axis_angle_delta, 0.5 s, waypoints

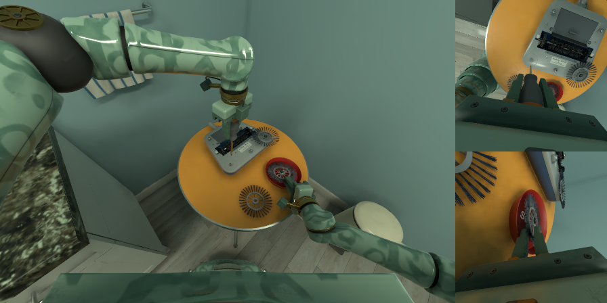R 435 -243 776, 88 8 -46, 46 2 89, 13. L 504 -12 989, 1 2 -100, 72 -69 -1, 32. Base. Head 0 52. Camera 154 0 1334, 61 0 -79, 0 -100 0

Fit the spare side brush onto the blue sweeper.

right position: -3.0 -0.3 2.2; rotation: 0.67 -0.72 0.18 0.1
left position: -3.1 -2.5 -1.3; rotation: 0.01 -0.01 -1.00 6.5; gripper: 0.0
base: 0.0 0.0 0.0
